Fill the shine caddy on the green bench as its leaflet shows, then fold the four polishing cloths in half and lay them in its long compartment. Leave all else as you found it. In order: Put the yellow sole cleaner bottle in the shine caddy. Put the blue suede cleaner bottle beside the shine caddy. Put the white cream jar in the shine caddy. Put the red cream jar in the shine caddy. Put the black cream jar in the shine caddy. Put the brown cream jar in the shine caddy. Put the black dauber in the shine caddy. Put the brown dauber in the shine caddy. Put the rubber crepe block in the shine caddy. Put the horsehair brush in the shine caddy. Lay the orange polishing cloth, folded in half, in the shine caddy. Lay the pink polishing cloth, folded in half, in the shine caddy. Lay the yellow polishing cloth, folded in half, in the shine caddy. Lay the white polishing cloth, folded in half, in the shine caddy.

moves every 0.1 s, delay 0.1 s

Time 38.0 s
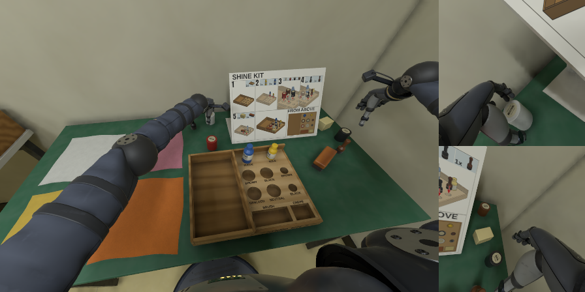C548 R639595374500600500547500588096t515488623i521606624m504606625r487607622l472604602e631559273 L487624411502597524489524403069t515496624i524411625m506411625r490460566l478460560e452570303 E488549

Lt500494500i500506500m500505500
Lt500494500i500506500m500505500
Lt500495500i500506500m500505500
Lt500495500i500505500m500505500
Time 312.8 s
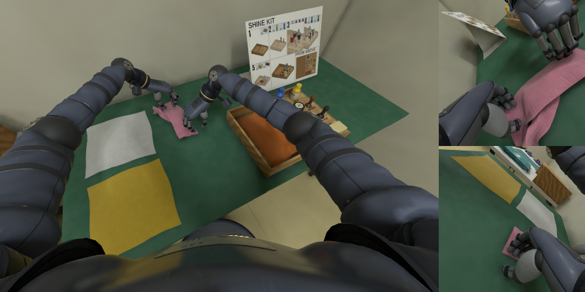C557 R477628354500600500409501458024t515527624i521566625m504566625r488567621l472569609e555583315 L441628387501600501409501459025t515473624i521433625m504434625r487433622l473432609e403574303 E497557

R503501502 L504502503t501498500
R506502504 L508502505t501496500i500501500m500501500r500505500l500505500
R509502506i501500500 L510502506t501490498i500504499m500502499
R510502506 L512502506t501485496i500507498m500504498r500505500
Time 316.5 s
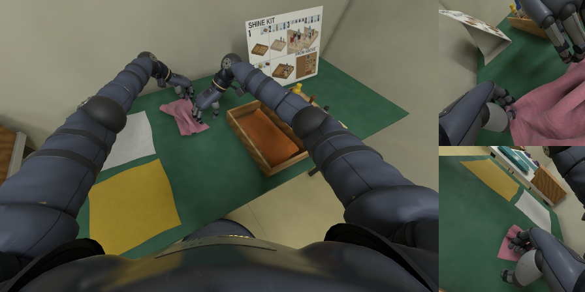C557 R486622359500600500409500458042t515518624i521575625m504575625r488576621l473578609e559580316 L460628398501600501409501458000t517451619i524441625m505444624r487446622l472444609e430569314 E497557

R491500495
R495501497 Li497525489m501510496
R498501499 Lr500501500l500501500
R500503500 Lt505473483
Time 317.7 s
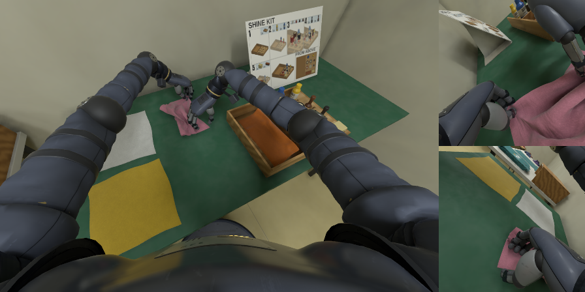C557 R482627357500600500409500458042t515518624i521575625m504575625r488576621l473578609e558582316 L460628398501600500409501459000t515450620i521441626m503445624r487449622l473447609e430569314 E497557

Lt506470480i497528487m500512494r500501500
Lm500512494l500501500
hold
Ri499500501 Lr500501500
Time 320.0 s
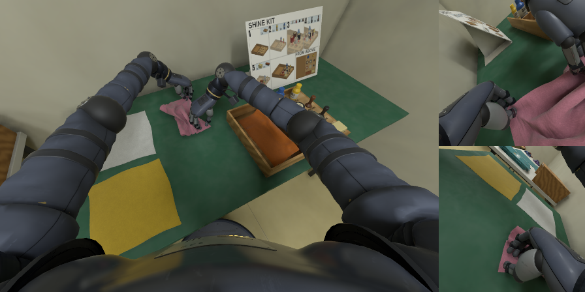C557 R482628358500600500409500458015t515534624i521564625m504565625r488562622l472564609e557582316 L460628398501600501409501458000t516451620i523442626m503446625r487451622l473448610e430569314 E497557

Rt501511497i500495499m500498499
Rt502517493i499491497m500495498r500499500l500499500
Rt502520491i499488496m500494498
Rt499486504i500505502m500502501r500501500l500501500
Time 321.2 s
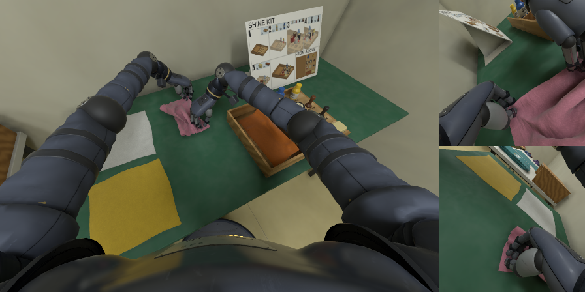C557 R482628358500600500409500458002t515540624i521558626m504557625r487554622l472554610e557582316 L460628398501600501409501458000t516451620i523442626m504445625r487451622l473448610e430569314 E497557

Rt500504500i500494500m500495500r500495500l500495500
Rt500505500i500494500m500496500r500495500
Rt500505500i500493499m500495500
Ri500492498m500495500
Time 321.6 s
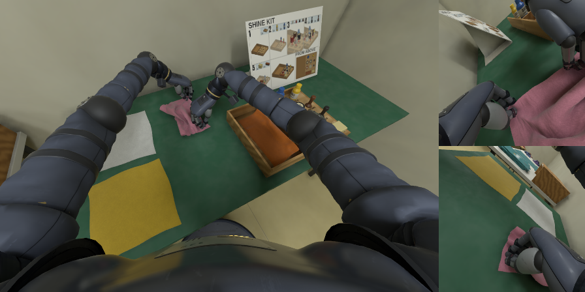C557 R482628358500600500409500458000t515543625i521555627m504552625r487548622l472549610e557582316 L460628398501600501409501458000t516451620i523442626m504445625r487451622l473448610e430569314 E497557

Rt500504499i500494498m500499500
Rt502522491i499484494m501493497
Rt505539480i497476489m501489494
Rt507547471i496472485m501487492
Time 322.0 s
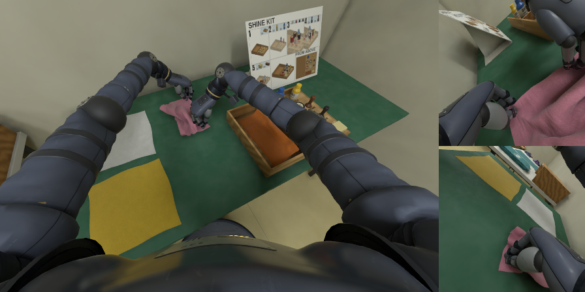C557 R482628358500600500409500458000t515545625i523550626m504548625r487547622l472549610e557582316 L460628398501600501409501458000t516451620i523442626m504445625r487451622l473448610e430569314 E497557

hold
Rm502489494
Rt508541473
hold
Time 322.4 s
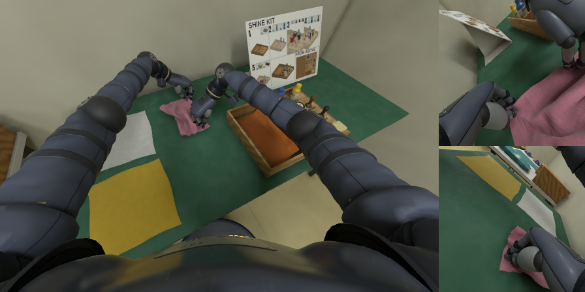C557 R482628358500600500409500458000t513551623i522549625m503547624r487547622l472549610e557582315 L460628398501600501409501458000t516451620i523442626m504445625r487451622l473448610e430569314 E497557

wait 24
Rt508537475
hold
hold
hold
hold
hold
hold
hold
hold
hold
hold
hold
hold
hold
hold
hold
R500496501
R500491501
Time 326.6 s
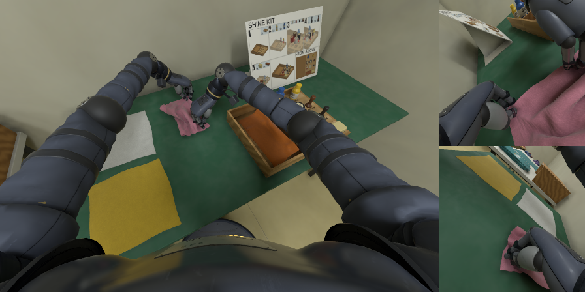C557 R482628358500600500409500458000t513554622i522550625m503546624r487547622l472549610e557582316 L460628398501600501409501458000t516451620i523442626m504445625r487451622l473448610e430569314 E497557

R500488501
R500489500t508536476i496474486
R500491500t506520488i498486493m501499497r499508501l498507501
R500493501t503489501i500509500m500517502r499521502l498519502
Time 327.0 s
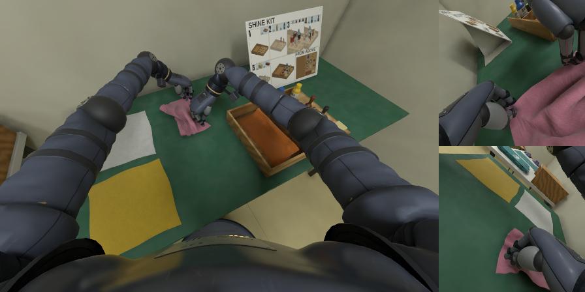C557 R482623358500600500409500458000t513554622i522550626m503546624r487547622l472549610e558580316 L460628398501600501409501458000t516451620i523442626m504445625r487451622l473448610e430569314 E497557

R500493501t502464503i501525500m500527501r499531501l499526500
R500494501t502458503i502524501m500526502r499522499l502524498
R500494501t501464503i501518501m501517501r502509498
R499495502t500485499i500509500m502510500r501505499l502508499
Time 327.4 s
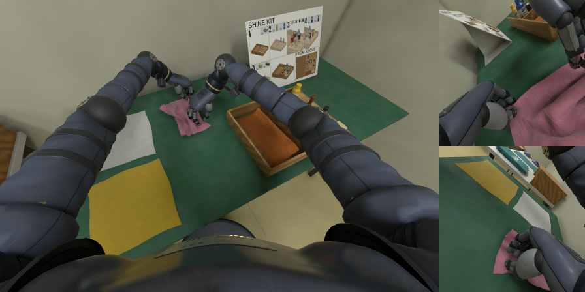C557 R482621358500600500409500458026t514529624i522570626m502570626r486575623l471574610e558579317 L460628398501600501409501458000t516451620i523442626m504445625r487451622l473448610e430569314 E497557

R499495502t500495500l501503500
R499496502t501498501i499503499
R500498503t501500501
R500499503
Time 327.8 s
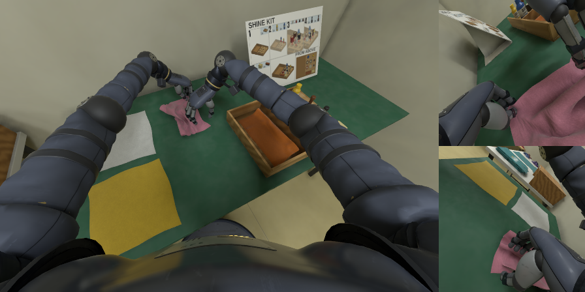C557 R482619359500600500409500458050t514514624i521579626m504579626r487580622l472582609e557578317 L460628398501600501409501458000t516451620i523442626m504445625r487451622l473448610e430569314 E497557

hold
hold
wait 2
R499500500
hold
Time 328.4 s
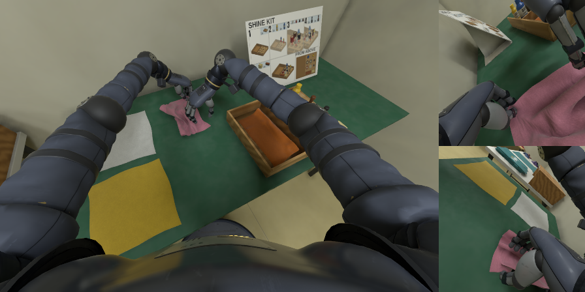C557 R482618359500600500409500458050t515514625i521579625m504579626r487580622l473582609e556578317 L460628398501600501409501458000t516451620i523442626m504445625r487451622l473448610e430569314 E497557

hold
hold
R497503505500500501500t500505500i500495500m500494500r500495500l500496500
R494505510
R493505512499499501500t500505500i500495500r500495500l500496500
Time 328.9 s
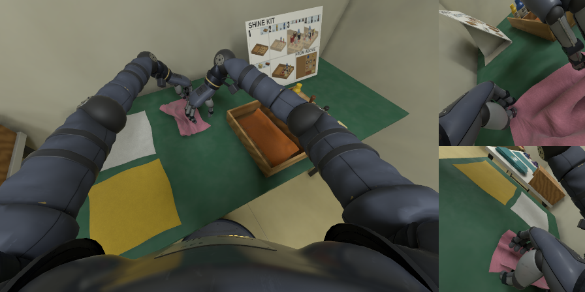C557 R481619361499600500409499458045t515517625i521577625m504576626r487577622l473580609e554577317 L460628398501600501409501458000t516451620i523442626m504445625r487451622l473448610e430569314 E497557

R493505510t501511498i500495499m500497499l500497500
R495506507t500502500i500499500m500499500
R498507505500500501500t500499500
R499507503m500501500
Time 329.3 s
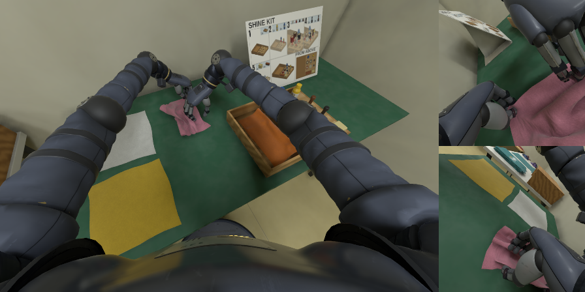C557 R479621364498600499410498457033t516524624i521572625m504573625r487574622l472576609e548576318 L460628398501600501409501459000t516451620i523442626m504445625r487451622l473448610e430569314 E497557

R500508501
R500509500
R500509500
R500509500
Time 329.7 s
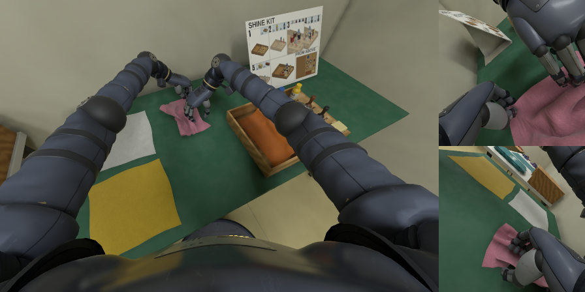C557 R478625365497600499410497457038t515521624i521573625m504574625r487574622l472576609e547577317 L460628398501600501409501458000t516451620i523442626m504445625r487451622l473448610e430569314 E497557

R500509500
R500507500
hold
hold
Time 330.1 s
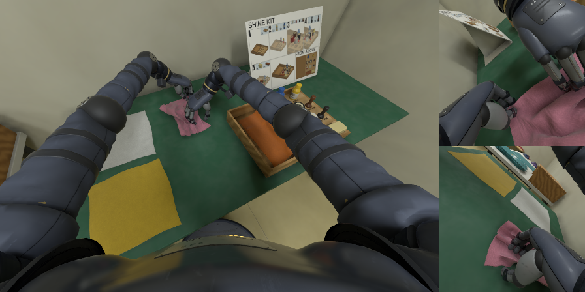C557 R478628365497600499410497457038t515520624i521573625m504573625r487574622l472576609e546578317 L460628398501600501409501458000t516451620i523442626m504445625r487451622l473448610e430569314 E497557

Rr500500499
Rt500504500i500498500m500499500r500495500l500494500
R500501500t501514497i500493499m500497499r500495500
Rt502526493i500487497m500494498
Rt502528491i499485496m500492498r500497500l500497500
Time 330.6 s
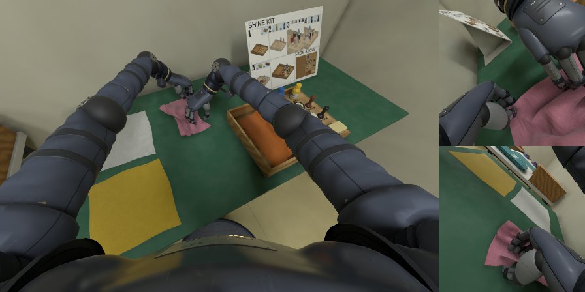C557 R478628365498600499410497457026t516529623i521569625m504571625r487569622l472571609e546578317 L460628398501600501409501458000t516451620i523442626m504445625r487451622l473448610e430569314 E497557

Rt501517494m500493499r500496500l500497500
Rt500501501i500497500m500496500r500495500l500495500
Rt500502500i500496500m500496500r500495500l500495500
Rt500501501r500496500l500495500
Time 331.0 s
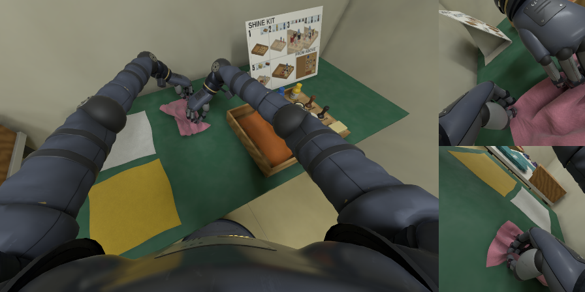C557 R478628365497600499410497457001t516545619i520559623m504563623r487564622l472565609e546578317 L460628398501600501409501459000t516451620i523442626m504445625r487451622l473448610e430569314 E497557

Rt501509497i500492498m500495499r500496500
Rt501508498m500496500r500497500l500497500
Rt502517492i500487496m500494499r500497500l500497500
Rt502516492r500497500
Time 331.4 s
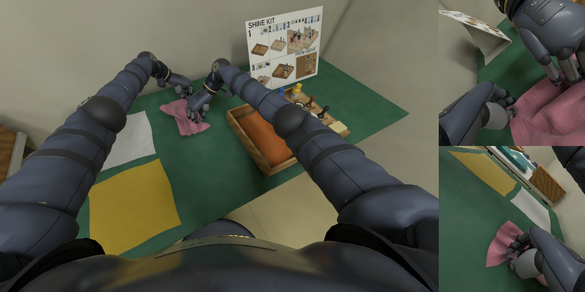C557 R478628365497600499410497457000t517546620i521559624m504559623r487559622l472561609e546578317 L460628398501600501409501458000t516451620i523442626m504445625r487451622l473448610e430569314 E497557

Rt503525485i499481492m500492497r500497500l501497500
Rt504527484i498479491m500491497r500497500
Rt504527483i498478491l500497500
Rt505527483i500477490m501492497r500498500
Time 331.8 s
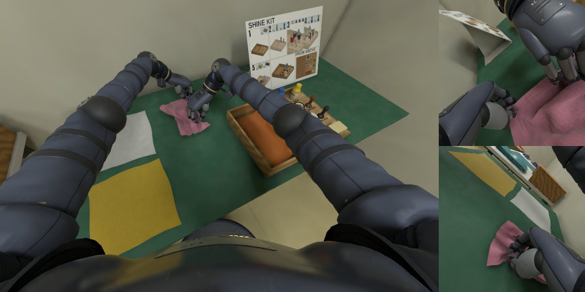C557 R478628365497600499410497457000t515548620i518559624m503556623r487556622l473558609e546578317 L460628398501600501409501458000t516451620i523442626m504445625r487451622l473448610e430569314 E497557

Rt505528482i501476490m501491497r500498500l500497500
Rt504529482r500497500
Ri500475489m501492496
Rm501492496l500499500
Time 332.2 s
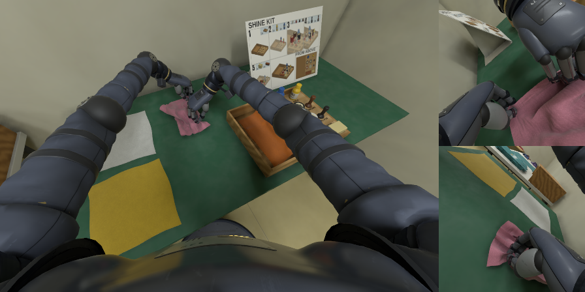C557 R478628365497600499410497457000t516548620i519559625m503554623r487553622l472555609e546578317 L460628398501600501409501458000t516451620i523442626m504445625r487451622l473448610e430569314 E497557

R499500500t505530481i500474489m501491496r500499500l500499500 L500500500
R498497499m501491496 L499497499
R497493498m502491496r500499500l500499500 L498493499
R497490498t504531480i497473487m502491496r500498500l500498500 L498490498
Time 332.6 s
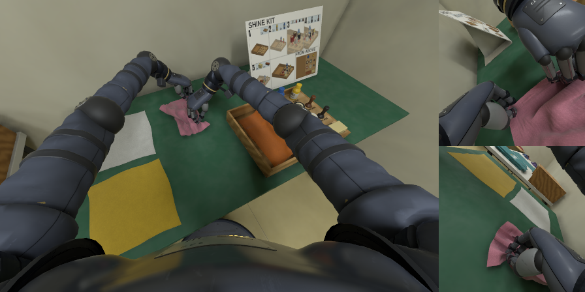C557 R478626364498600499410497457000t518548620i522559626m504553623r487552622l472554609e546578317 L459626398501600500409501459000t516451620i523442626m504445625r487451622l473448610e428569313 E497557

R497488498 L497487498
R497487498 L497487498
R496485497e502491504 L497485498
R496484497 L497484497
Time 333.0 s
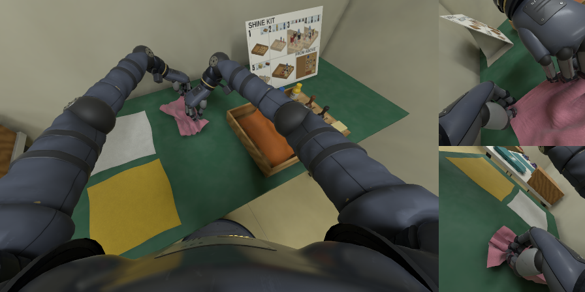C557 R476622364497600499410497457000t518548621i523559626m505553624r487550622l472552609e547576317 L458622397501600501409501459000t516451620i523442626m504445625r487451622l473448610e424568313 E497557

R496483497 L496483497
R495483496 L496483497e488491498
R495481496 L495481497
R494478494 L495478496500499500500
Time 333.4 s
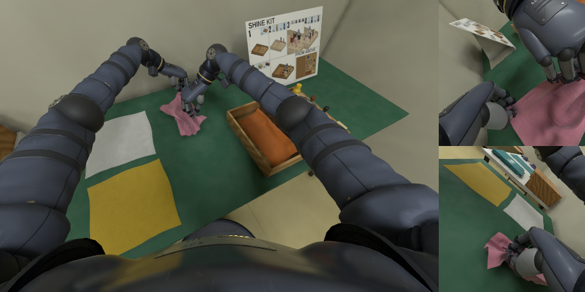C557 R474614362498600499410497457000t518548621i523559626m505553624r487550622l472552609e547572318 L456614396501600501409501459000t516451620i523442626m504445625r487451622l473448610e417565312 E497557

R494475493 L495475493
R494471491500499500500 L494471491
R494468489 L493468490500500499500
R494466488499499501500 L494466489500499499500
